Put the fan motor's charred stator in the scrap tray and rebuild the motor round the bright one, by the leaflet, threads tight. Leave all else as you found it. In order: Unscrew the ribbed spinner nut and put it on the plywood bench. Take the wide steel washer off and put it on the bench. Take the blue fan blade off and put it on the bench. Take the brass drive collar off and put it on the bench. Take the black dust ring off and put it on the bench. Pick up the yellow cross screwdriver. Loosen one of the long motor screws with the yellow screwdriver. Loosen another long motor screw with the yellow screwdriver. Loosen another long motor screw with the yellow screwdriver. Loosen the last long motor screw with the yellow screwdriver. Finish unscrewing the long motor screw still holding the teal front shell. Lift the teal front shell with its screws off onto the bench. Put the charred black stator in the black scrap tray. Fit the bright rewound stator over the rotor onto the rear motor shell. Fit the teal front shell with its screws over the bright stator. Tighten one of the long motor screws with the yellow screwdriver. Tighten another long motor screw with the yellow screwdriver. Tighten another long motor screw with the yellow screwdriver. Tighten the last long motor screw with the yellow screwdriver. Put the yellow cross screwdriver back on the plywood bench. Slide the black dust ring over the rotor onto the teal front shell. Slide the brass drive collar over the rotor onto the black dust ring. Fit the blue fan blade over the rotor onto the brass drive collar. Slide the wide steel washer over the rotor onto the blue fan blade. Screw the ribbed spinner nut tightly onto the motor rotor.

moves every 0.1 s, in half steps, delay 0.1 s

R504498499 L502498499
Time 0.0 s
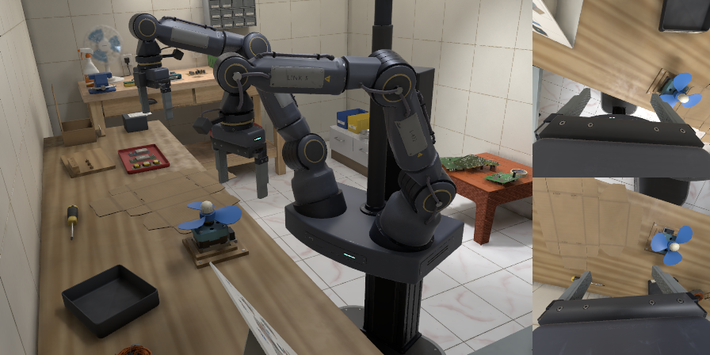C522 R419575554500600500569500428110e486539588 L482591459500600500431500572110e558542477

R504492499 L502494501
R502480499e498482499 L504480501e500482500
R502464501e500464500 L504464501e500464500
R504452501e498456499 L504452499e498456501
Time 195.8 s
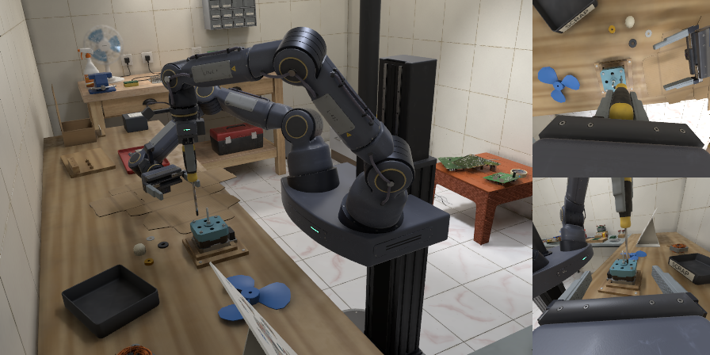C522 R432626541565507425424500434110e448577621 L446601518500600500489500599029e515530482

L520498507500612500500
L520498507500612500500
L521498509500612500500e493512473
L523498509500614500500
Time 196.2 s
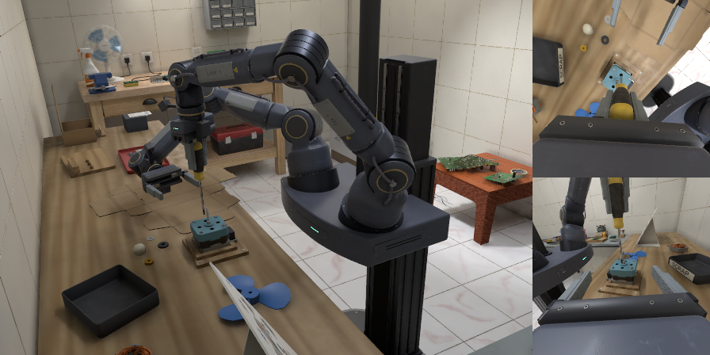C522 R432626541565507425424500434110e447577621 L451601520500600500574500567029e515532476

L520500507500612500500
L521500509500616500500
L518498508500616500500
L518498506500612500500
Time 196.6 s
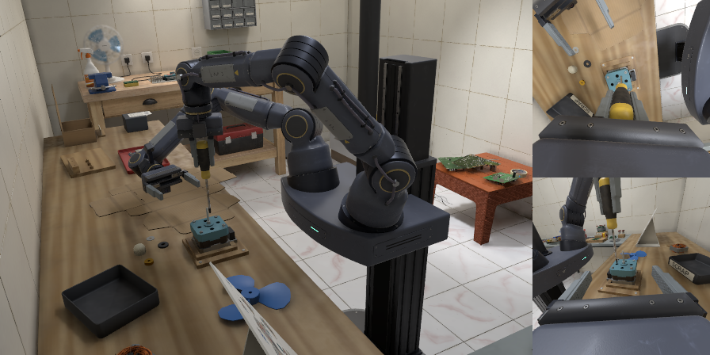C522 R432626541565507425424500435110e447577621 L455601522500600500599500488029e514534472

L516500504502610499500
L511502503502612499500e483526475
L507502502501612502500e480528478
L506502500501614502500
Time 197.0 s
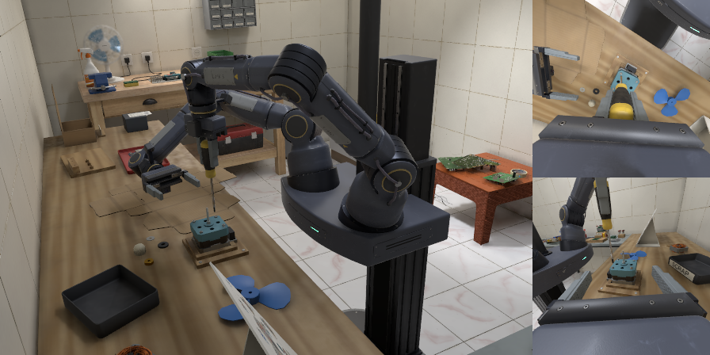C522 R432626541565507425424500435110e447577621 L457601523500600500567500426029e512537468

L504502499500612500500
L504502499500610500500
L502502499500604500500
L504502499500590500500e482528488
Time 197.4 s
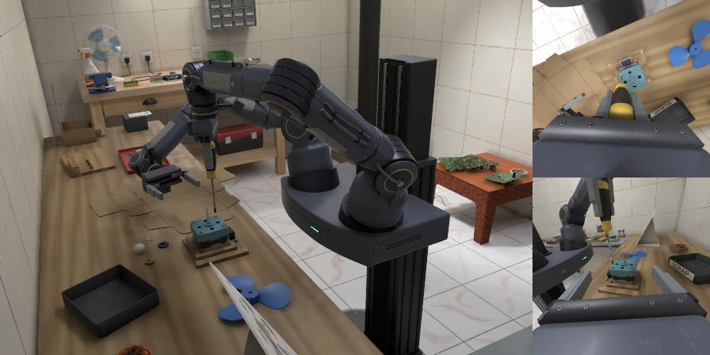C522 R432626541565507425424500435110e447577621 L457602523500600500479500402029e508544464

L504502499500566500500
L502500499500540500500
L502498499500520500500
hold
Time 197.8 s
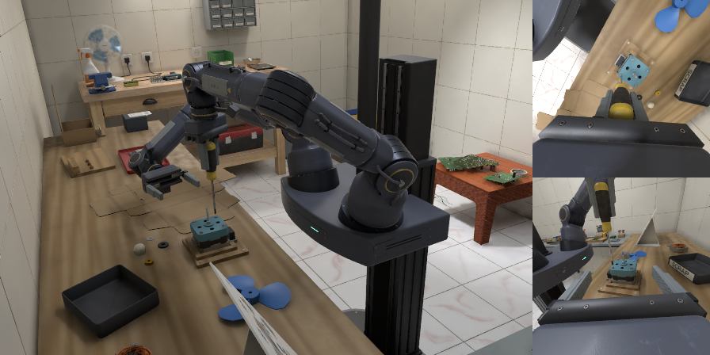C522 R432626541565507425424500435110e447577621 L457602523500600500440500420029e506547463

L504498499
hold
hold
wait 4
L502504499
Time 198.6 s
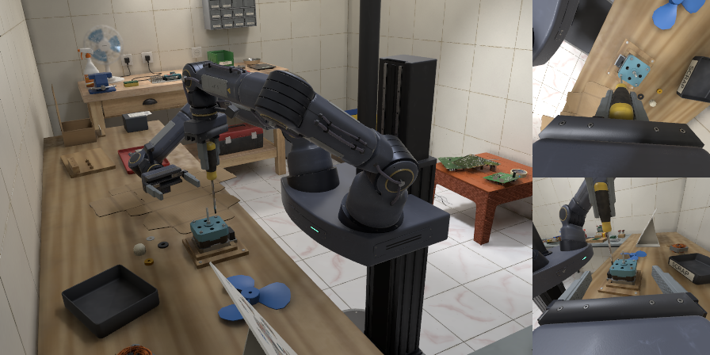C522 R432626541565507425424500434110e447577621 L457602523500600500439500421029e506547463

L504512501
L504514499
L504512499501492502500
L502506499500452500500
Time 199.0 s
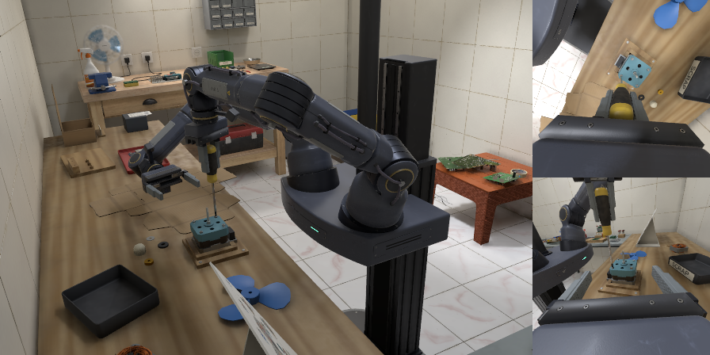C522 R432626541565507425424500434110e447577621 L457605524500600500441500419029e506547462

L502506499500406500500
R502500499 L502506501500384500500e512478513
L502506501500378500500
L502506499500378500500
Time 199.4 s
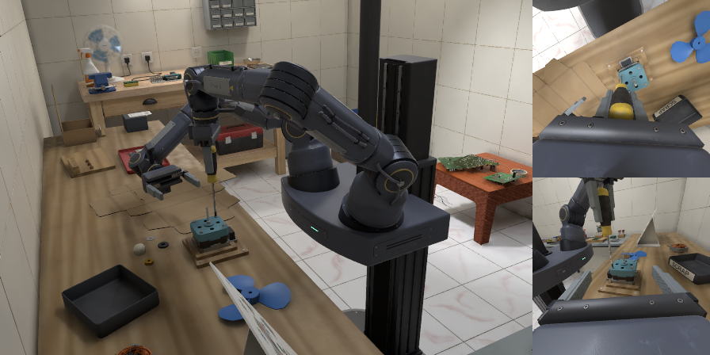C522 R432626541565507425424500434110e447577621 L457605524500600500514500401029e509542465

L502506499502378499500
L502504499500378500500
L500504500500376500500e511480520
L500504500500378500500
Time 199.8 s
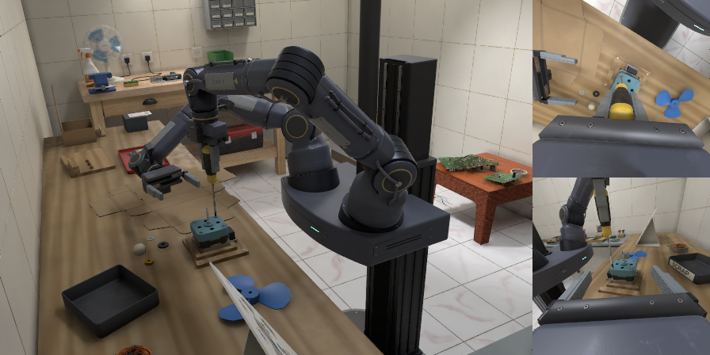C522 R432626541565507425424500434110e447577621 L457605524500600500579500439029e512537469

L502504499500376500500
L502504499500376500500
L501504498500378500500
L501504498500378500500
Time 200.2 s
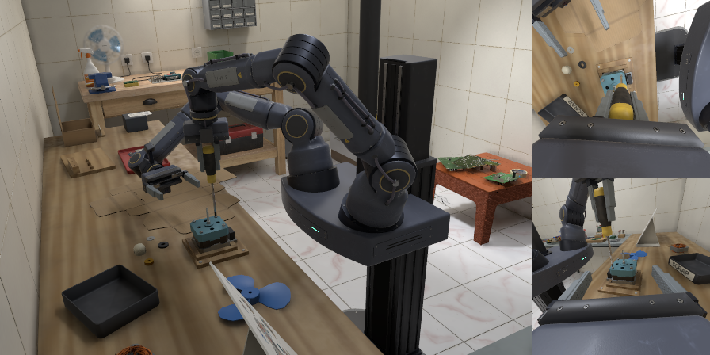C522 R432626541565507425424500434110e447577621 L457605524500600500593500536029e516531475

L501504498500378500500
L501502498500380500500e511488520
L501502498500378500500
L504502499500380500500
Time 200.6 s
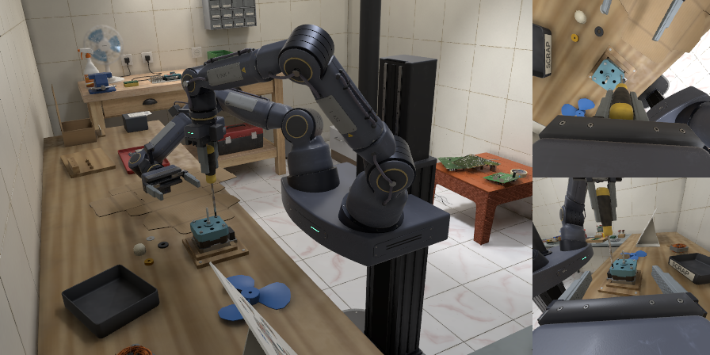C522 R432626541565507425424500434110e447578621 L457605524501600500530499595029e519528480

L504504499498378501500
L504504499498376501500
L503502497500376500500
L503504497501380502500
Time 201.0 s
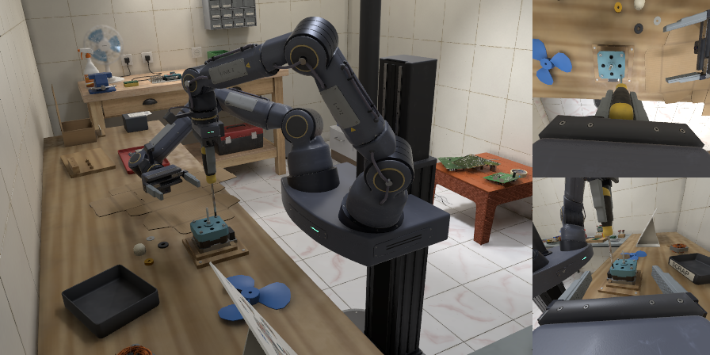C522 R432626541565507425424500434110e447577621 L457605523501600500443500582029e522525486

L504504499500380500500
L504504499500376500500
L504504499500378500500e509492527
L504504501498380501500
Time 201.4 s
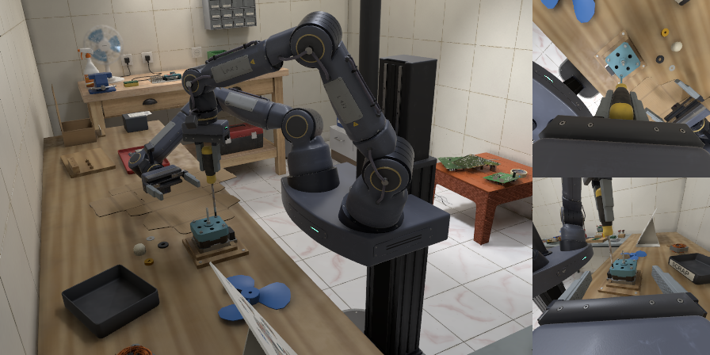C522 R432626541565507425424500434110e447577621 L457605523500600501400500508029e525522492

L504504501498380501500
L504504501500376500500
L504502501500384500500
L504502501500428500500
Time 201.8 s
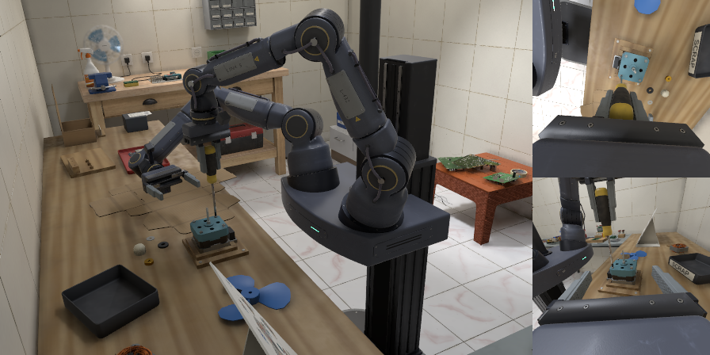C522 R432626541565507425424500434110e447577621 L457605523500600500423501436029e527521497

L502502501500472500500
hold
hold
L504492499
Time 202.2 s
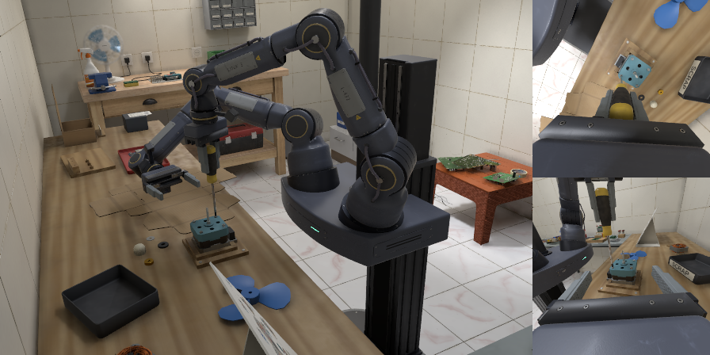C522 R432626541565507425424500434110e447577621 L457605524501600500439500420029e527521500

L504482499501510502500
L504482499501550502500
L502492499500594500500
L501498498500614500500e483508465
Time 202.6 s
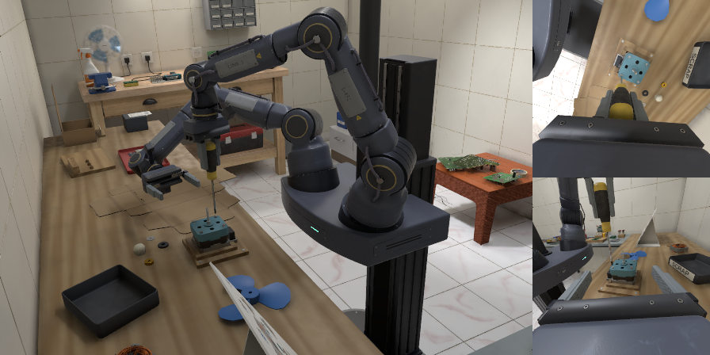C522 R432626541565507425424500435110e447577621 L457602524500600500415500448029e528521497

L501500498500618500500
L501498498500622500500
L502498499500622500500
L502498499500622500500
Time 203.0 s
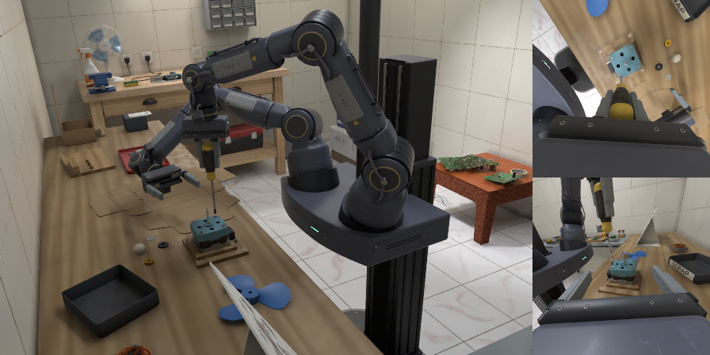C522 R432626541565507425424500435110e447577621 L457602523500600500406500534029e525522490

L502500499502618499500
L502500499502622499500
L502500499500622500500
L502498499501620502500
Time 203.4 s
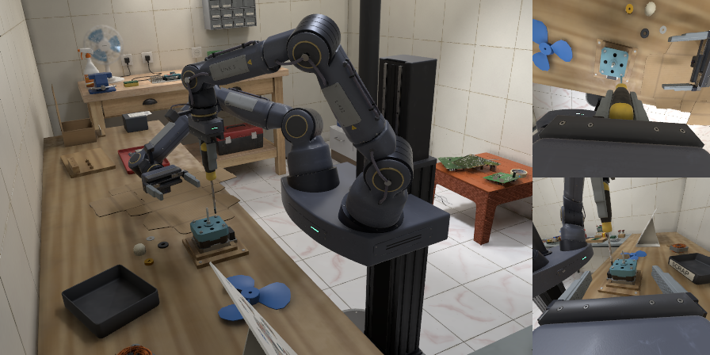C522 R432626541565507425424500435110e447577621 L457603524500600500468500595029e522525484

L502498499501618502500e482518470
L502500499500618500500
L502500499500622500500
L502498501500622500500
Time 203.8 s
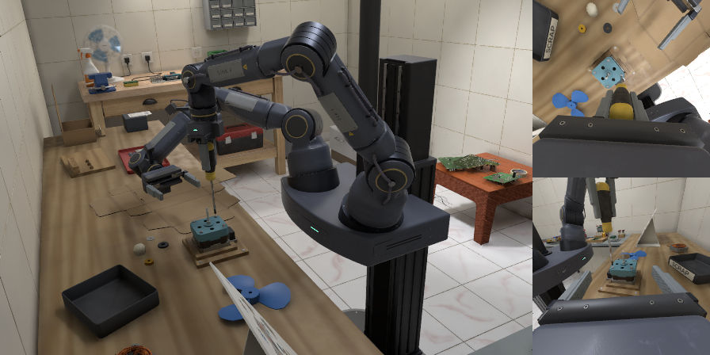C522 R432626541565507425424500435110e447577621 L456603524500600500552500585029e519528478

L504498501501622502500
L504500501501620502500
L504500499500622500500
L504500499500622500500
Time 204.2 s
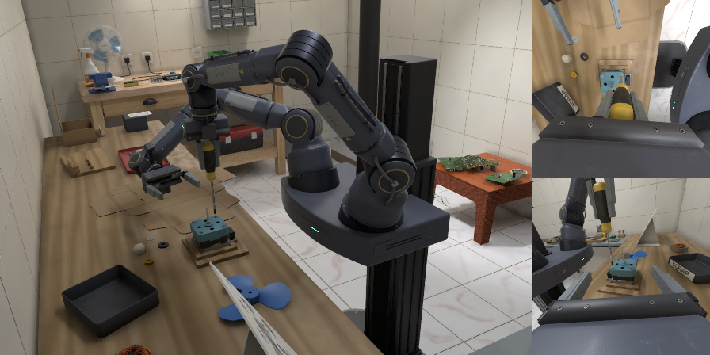C522 R432626541565507425424500435110e447577621 L457603524500600500599500511029e516532473

L504498499500620500500e481526474
L504498501501622502500
L504500499501622502500
L506500498500622500500
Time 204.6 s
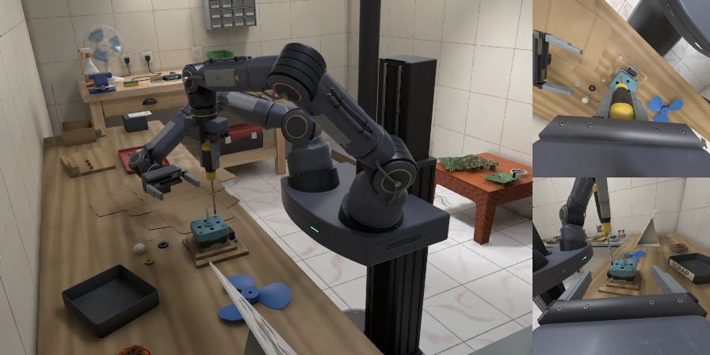C522 R432626541565507425424500435110e447577621 L457603524500600500571500430029e512537468

L506500498500622500500
L504498499500620500500
L503498497500622500500e478534481
L501498498501620502500
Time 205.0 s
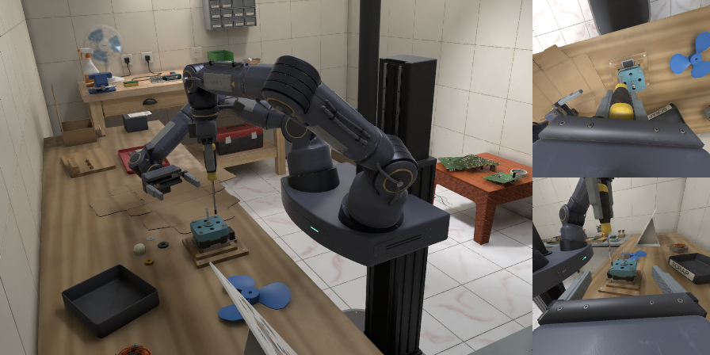C522 R432626541565507425424500435110e447577621 L457603524500600500500500400029e510541466

L503502497501614502500
L504508499500570500500
L502512499500518500500
L502510499500454500500
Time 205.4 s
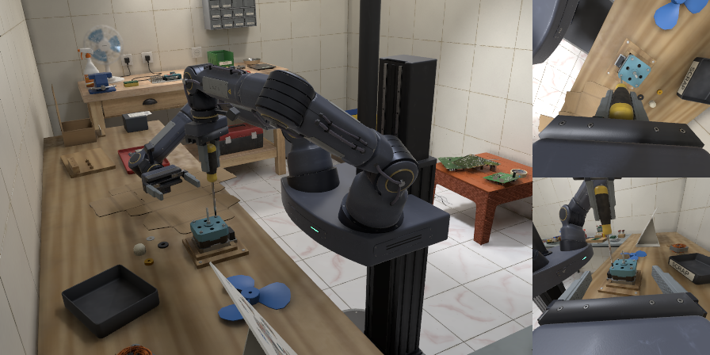C522 R432626541565507425424500434110e447577621 L457605524500600500441500419029e506547462

L504504501500406500500e508484508
L502502501500382500500
L502502501500376500500
L502502499500376500500
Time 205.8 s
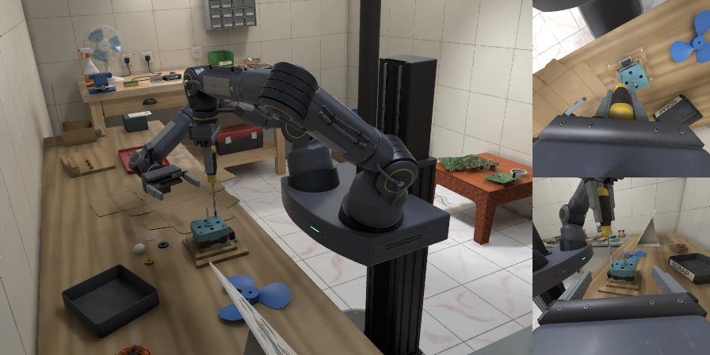C522 R432626541565507425424500434110e447577621 L457605524500600500503500400029e508543464

L502502499500378500500
L502502499500376500500
L502502499500378500500e511480520
L500502500500376500500
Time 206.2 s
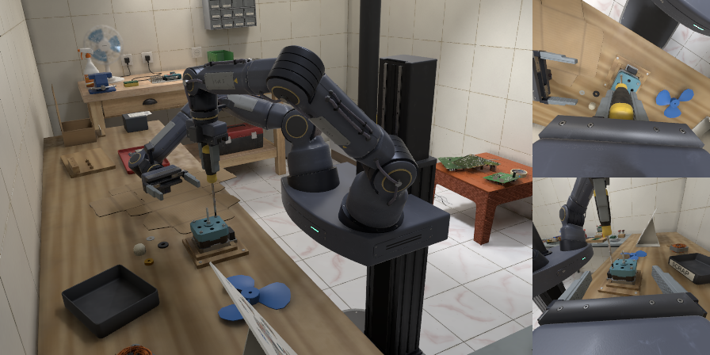C522 R432626541565507425424500434110e447577621 L457605524500600500586500450029e513536470

L500502500500378500500
L502502499500376500500
L502502499501378502500
L501502498501378502500
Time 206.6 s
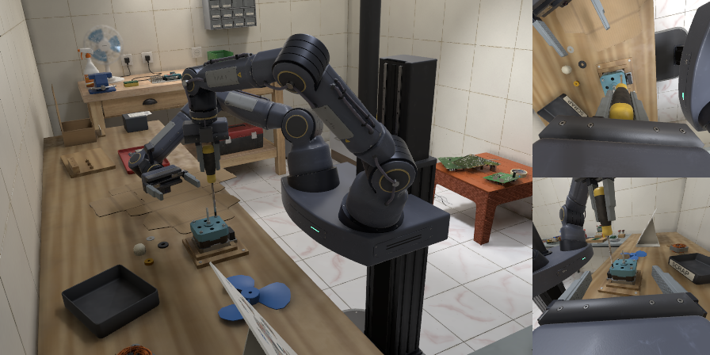C522 R432626541565507425424500434110e447577621 L457605524500600500593500535029e516531475

L501502498500376500500
L501502498500376500500e509488520
L501502498500376500500
L503502497500376500500
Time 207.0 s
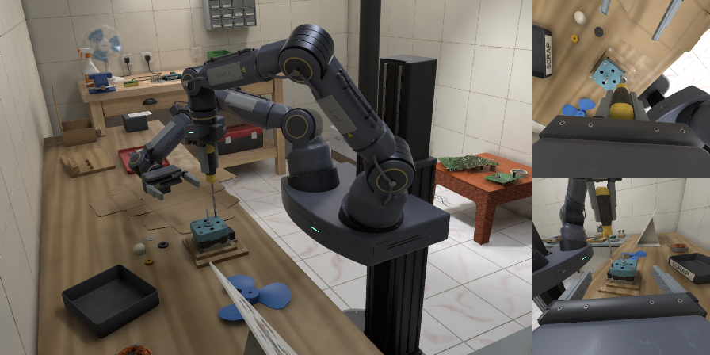C522 R432626541565507425424500434110e447577621 L457605524501600500529500596029e519528480

L503502497500378500500
L504502499498376501500
L504502499498378501500
L503502497500378500500
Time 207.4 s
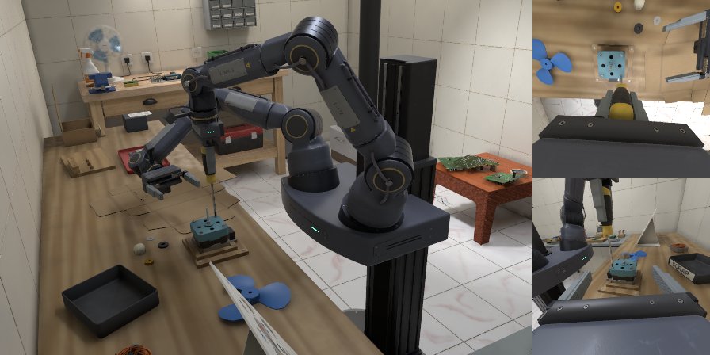C522 R432626541565507425424500434110e447577621 L457605524501600500445500583029e522525486

L503502497501376502500
L504502499501376502500
L504502499498380501500
L504502499500376500500
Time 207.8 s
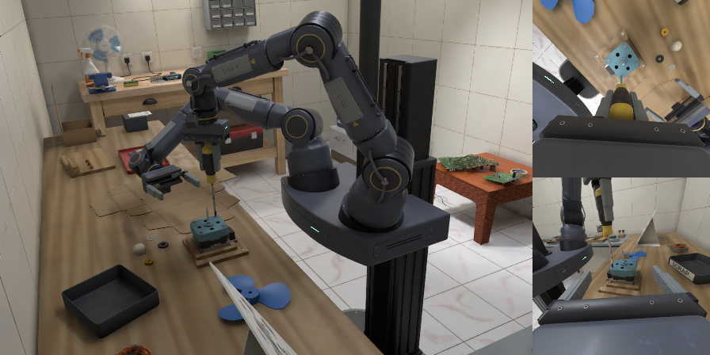C522 R432626541565507425424500434110e447577621 L457605523500600500400500508029e525522492

L504502499500376500500e509494527
L504502501500378500500
L504502501500388500500
L504502501498424501500
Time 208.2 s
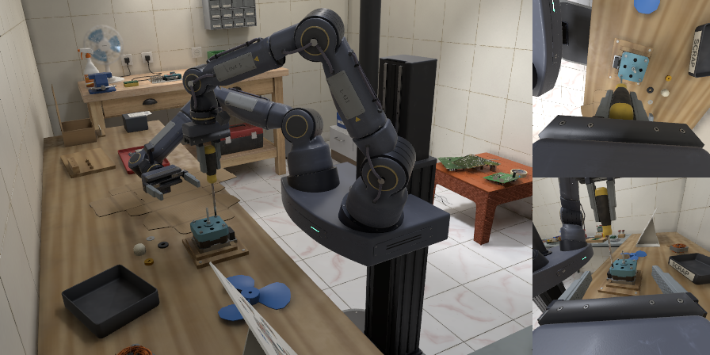C522 R432626541565507425424500434110e447577621 L457605523500600501423501436029e527521497

hold
L502502499500494500500
hold
hold
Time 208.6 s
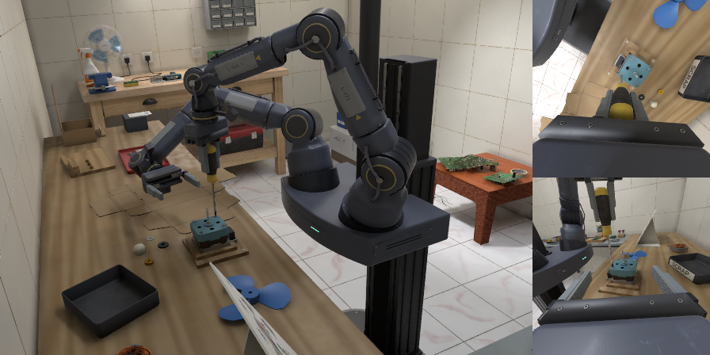C522 R432626541565507425424500434110e447577621 L457605524500600500439500421029e528521500

L504492499
L503482497501506502500
L501482498501548502500
L502492499500594500500
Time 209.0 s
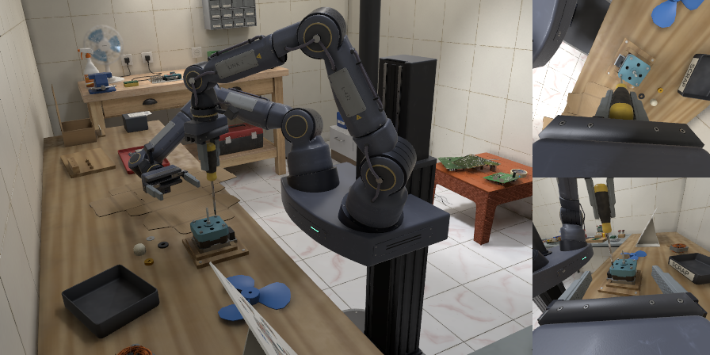C522 R432626541565507425424500434110e447577621 L457602524500600500428500431029e528520498

L501498498500616500500
L501498498500622500500
L503498497500618500500
L502498499500622500500
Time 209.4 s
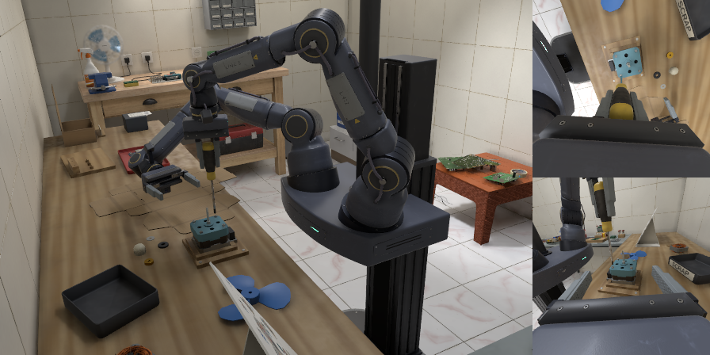C522 R432626541565507425424500435110e447577621 L457602523500600500401500511029e526522492

L502498499502620499500
L502500499502620499500e481514466
L502500499500620500500
L502500499500622500500
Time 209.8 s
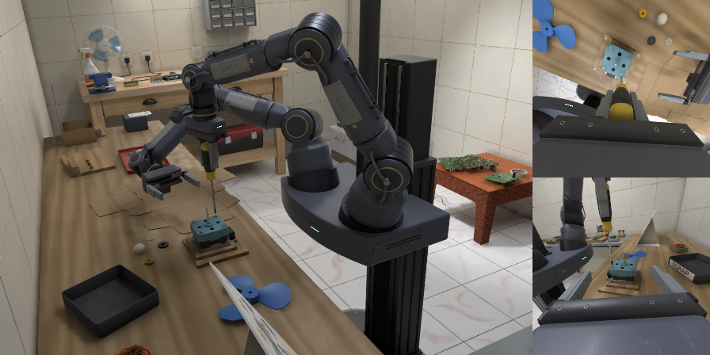C522 R432626541565507425424500435110e447577621 L457602523500600500446500584029e523524485

L502498501500622500500
L502498499501620502500
L502498499501618502500
L502500499500620500500
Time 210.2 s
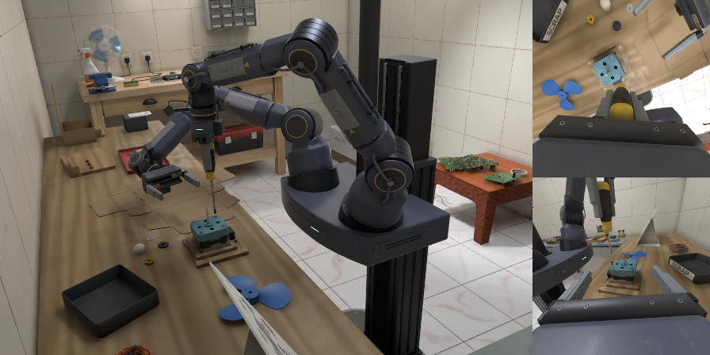C522 R432626541565507425424500435110e447577621 L457602524500600500532500595029e520527480

L502500501500622500500
L502500501500620500500e481522474
L504498501501622502500
L504498499501622502500
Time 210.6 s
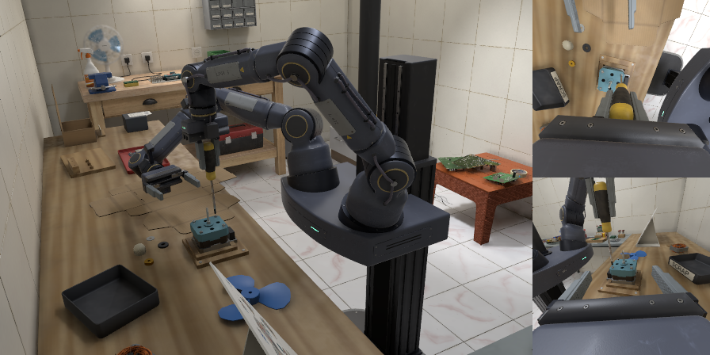C522 R432626541565507425424500435110e447577621 L457603524500600500590500544029e517530476

L504498501500622500500
L504500501500618500500
L504500499500622500500e481528474
L506500498501618502500
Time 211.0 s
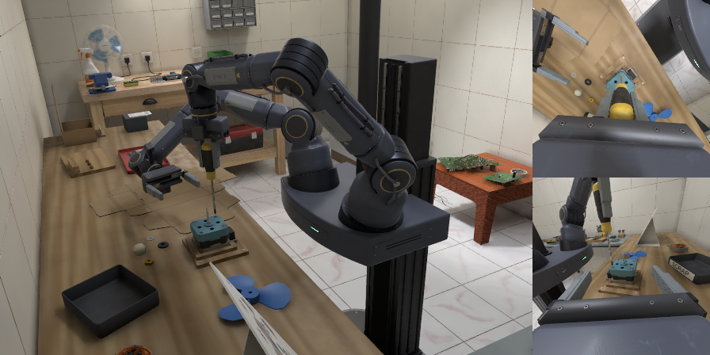C522 R432626541565507425424500435110e447577621 L457603524500600500590500457029e514534471

L504498499501622502500
L504498499500620500500
L503500497500622500500
L503500497500622500500e478532481
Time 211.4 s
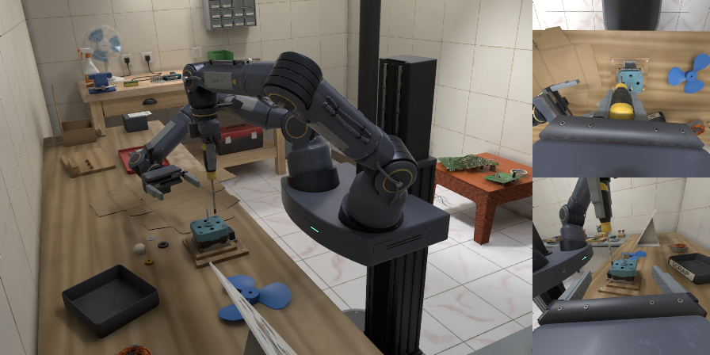C522 R432626541565507425424500435110e447577621 L457603524500600500512500401029e510541466

L503498497500622500500
L503500497500612500500
L504508499500572500500
L502514499500516500500
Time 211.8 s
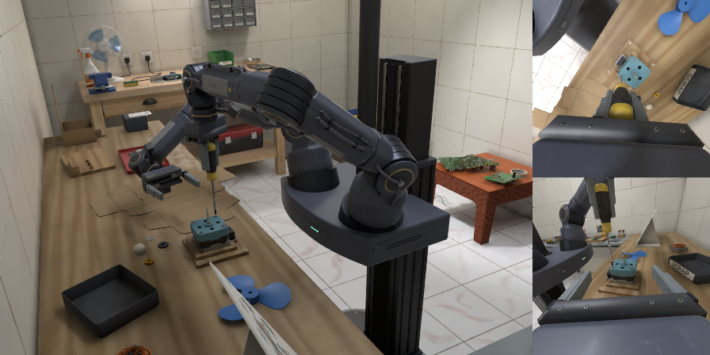C522 R432626541565507425424500435110e447577621 L457604524500600500441500419029e506546463

L502510501500454500500
L504502499500406500500e510484508
L502502501501382502500
L502502499500376500500
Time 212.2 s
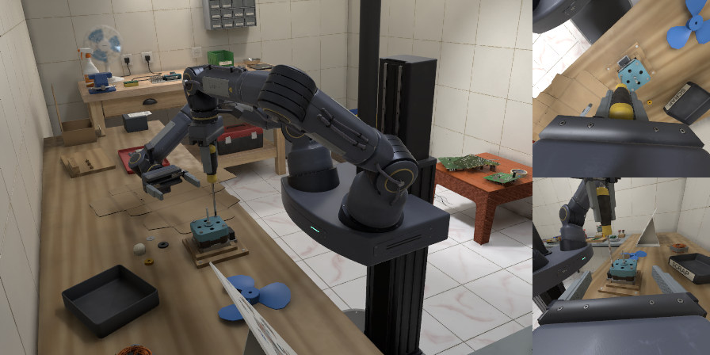C522 R432626541565507425424500434110e447577621 L457605524500600500481500402029e507544464

L502502501500378500500
L502502499500378500500
L502502499500378500500
L500502500500376500500e511480520
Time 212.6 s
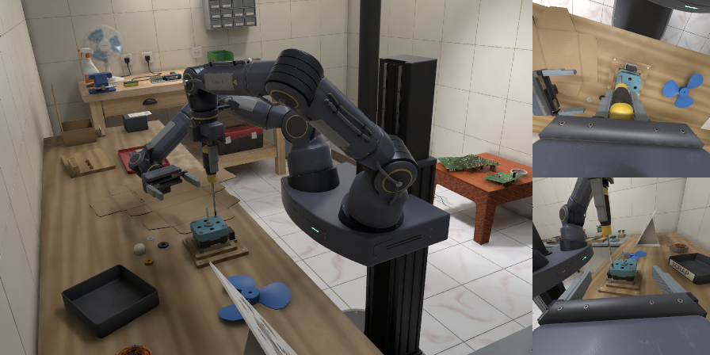C522 R432626541565507425424500434110e447577621 L457605524500600500573500432029e512537469

L500502500500378500500
L500502500500376500500
L502502499500380500500
L502502499500378500500
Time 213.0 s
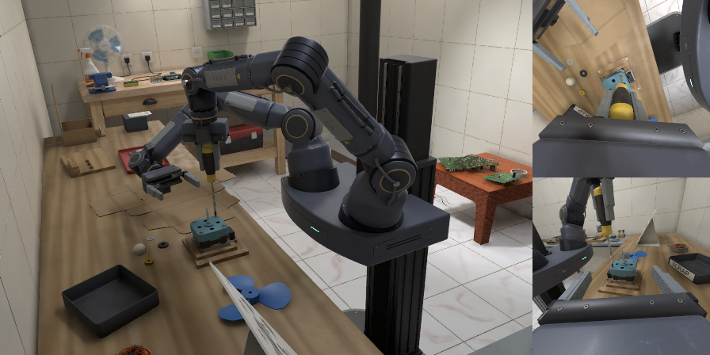C522 R432626541565507425424500434110e447577621 L457605524501600500599499513029e515532474

L501502498500376500500
L501502498500378500500e512486522
L501502498498376501500
L503502497498376501500
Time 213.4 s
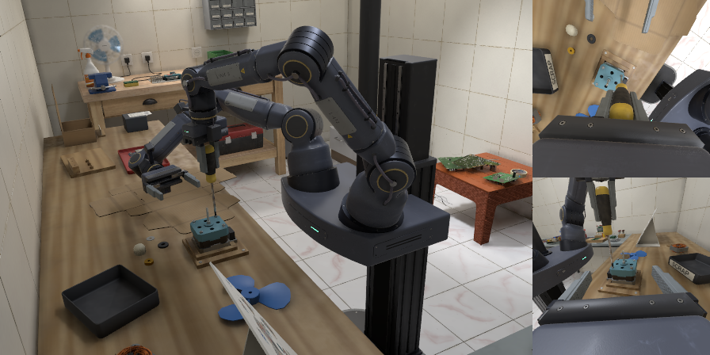C522 R432626541565507425424500434110e447578621 L457605524501600500550499586029e518529479

L503502497501378502500
L503502497500378500500
L503502497500376500500
L504502499498378501500
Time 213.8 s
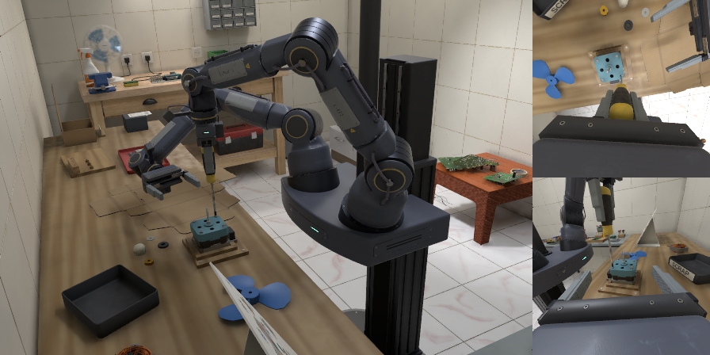C522 R432626541565507425424500434110e447577621 L457604523500600501464500593029e522525485

L504502499498378501500
L504502499500378500500e508492523
L503502497500378500500
L504502499500380500500
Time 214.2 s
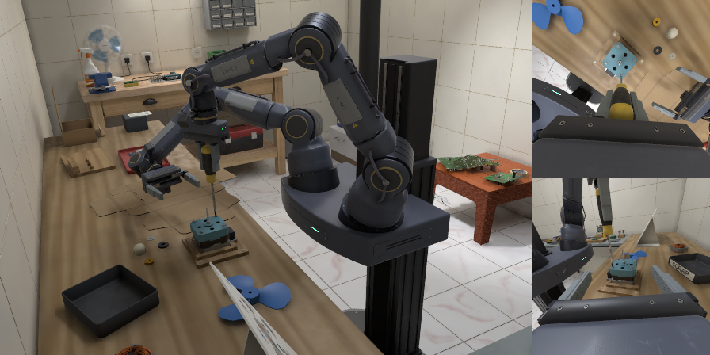C522 R432626541565507425424500434110e447577621 L457604523500600500405500531029e524523490

L504502499500376500500
L504502501498376501500
L504502501500376500500
L504502501500384500500
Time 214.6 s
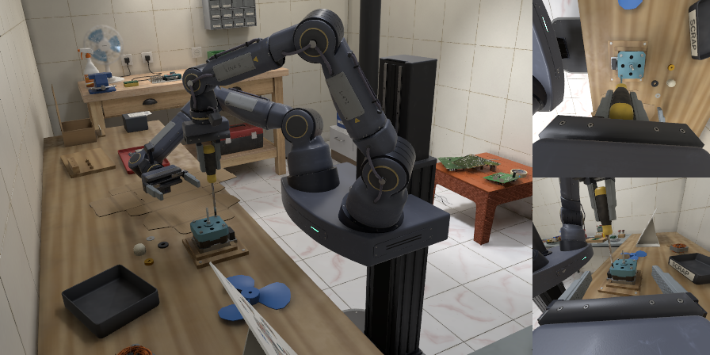C522 R432626541565507425424500434110e447577621 L457604523500600500417501445029e527521497

L504502499501426502500
L504502499500470500500
L502502499
L502502499500498500500
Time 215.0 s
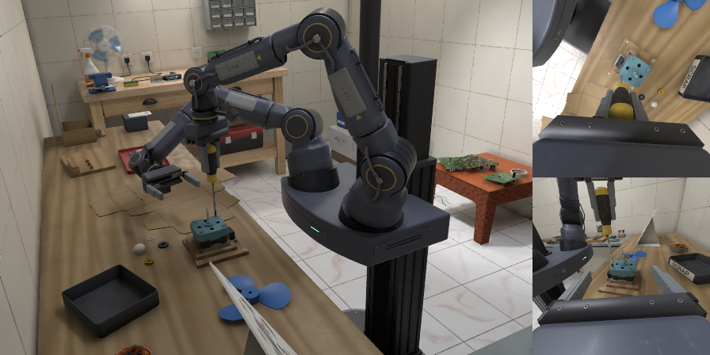C522 R432626541565507425424500434110e447577621 L457604523500600500439500421029e528521500

hold
L504500499
L502490499
L502482499500508500500
L504482499500550500500
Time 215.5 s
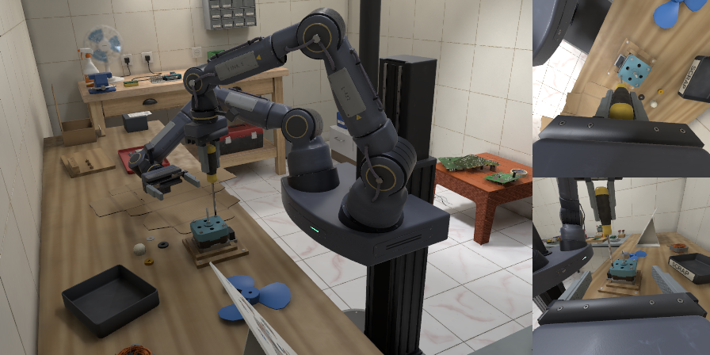C522 R432626541565507425424500434110e447577621 L457603524500600500438500421029e528521499

L503492497501594502500
L501498498501616502500
L501500498500618500500
L502498499500622500500
